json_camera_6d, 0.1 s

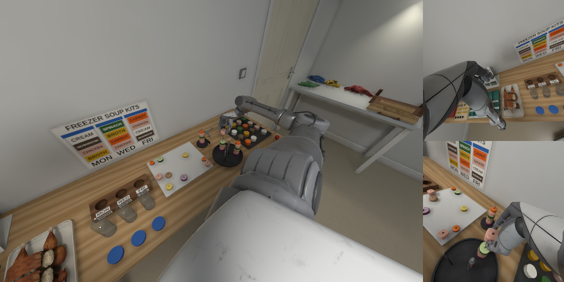R 78 -66 915, -16 86 48, -83 -38 41, 15, tips 15 29 134, 16 72 135, 7 48 68, -12 47 60. L -422 74 109, 0 73 68, 86 35 -37, 104, tips 9 10 133, 25 -112 135, 6 -113 135, -11 -113 131. Base. Head -59 43. Camera 765, 0 -73 -68
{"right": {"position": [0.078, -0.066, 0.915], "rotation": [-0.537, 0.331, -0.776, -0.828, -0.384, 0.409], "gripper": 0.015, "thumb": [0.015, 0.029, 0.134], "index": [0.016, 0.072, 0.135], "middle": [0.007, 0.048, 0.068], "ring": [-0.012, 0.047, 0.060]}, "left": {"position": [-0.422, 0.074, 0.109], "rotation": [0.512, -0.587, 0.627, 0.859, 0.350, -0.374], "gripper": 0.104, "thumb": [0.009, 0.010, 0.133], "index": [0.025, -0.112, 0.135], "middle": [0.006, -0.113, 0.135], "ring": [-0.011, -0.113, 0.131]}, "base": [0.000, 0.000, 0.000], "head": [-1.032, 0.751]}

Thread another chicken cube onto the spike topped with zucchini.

{"right": {"position": [0.078, -0.060, 0.921], "rotation": [-0.537, 0.331, -0.776, -0.828, -0.385, 0.409], "gripper": 0.000, "thumb": [0.015, 0.040, 0.132], "index": [0.018, 0.062, 0.133], "middle": [0.007, 0.048, 0.068], "ring": [-0.011, 0.046, 0.060]}, "left": {"position": [-0.422, 0.074, 0.109], "rotation": [0.512, -0.587, 0.627, 0.859, 0.350, -0.374], "gripper": 0.104, "thumb": [0.009, 0.010, 0.133], "index": [0.025, -0.112, 0.135], "middle": [0.006, -0.113, 0.135], "ring": [-0.011, -0.113, 0.131]}, "base": [0.000, 0.000, 0.000], "head": [-1.032, 0.751]}
